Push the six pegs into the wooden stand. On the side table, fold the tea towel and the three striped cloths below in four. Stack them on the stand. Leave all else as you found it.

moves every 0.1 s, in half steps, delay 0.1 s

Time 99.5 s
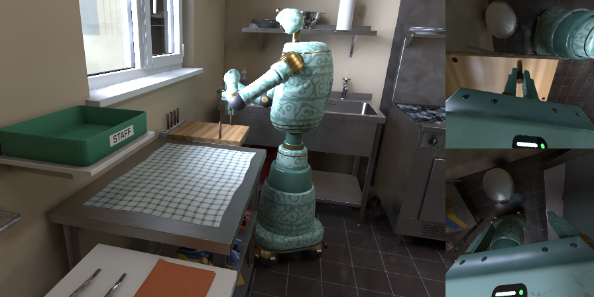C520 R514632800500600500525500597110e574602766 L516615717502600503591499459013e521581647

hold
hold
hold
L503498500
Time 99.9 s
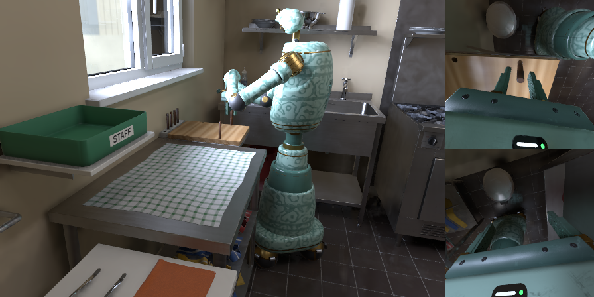C520 R514632800500600500525500597110e574602766 L516615717501600503591500459036e521581647

hold
hold
hold
L500476500e487484502
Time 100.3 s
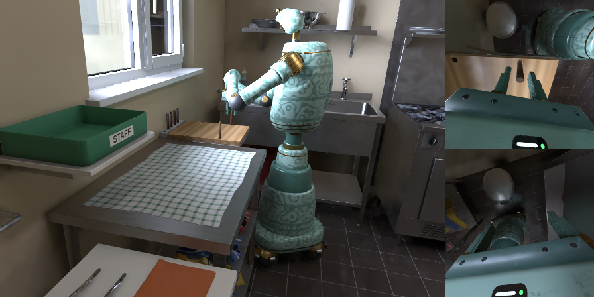C520 R514632799500600500525500597110e574601766 L516615717501600504591500459036e521581646

L500452497e475464501
L500442497500494500500e470452499
L498446496503488500500
L493466493506480500500
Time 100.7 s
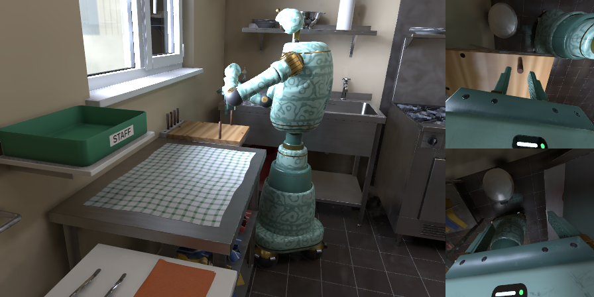C520 R514632799500600500525500597110e574602766 L516605717501600504592501461036e517575646

L487488490506474500500
L481498488507472501500
L478500485510470501500
L473500482510470501500e515516473
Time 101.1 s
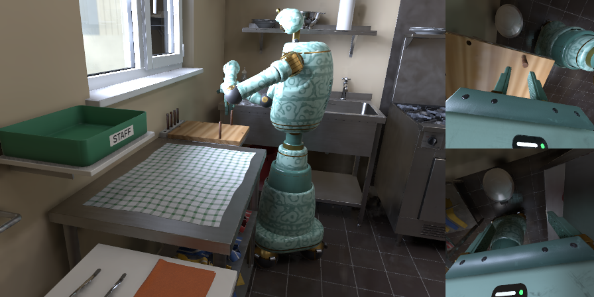C520 R514632800500600500525500597110e574602766 L513603715499600509598503480036e516572642

L468500481507470501500
L464502480507470501500
L461500477508470500500
L460500475508470500500
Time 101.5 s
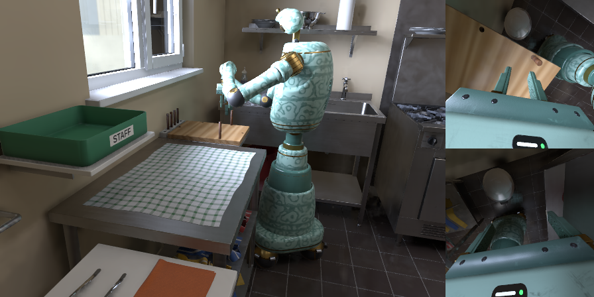C520 R514632800500600500525500597110e574602766 L505603711496599515600504503036e519574636

L456500474509470503500
L453502474509470503500e517512480
L451500476509470503500e514512483
L451500476507470501500e512508484
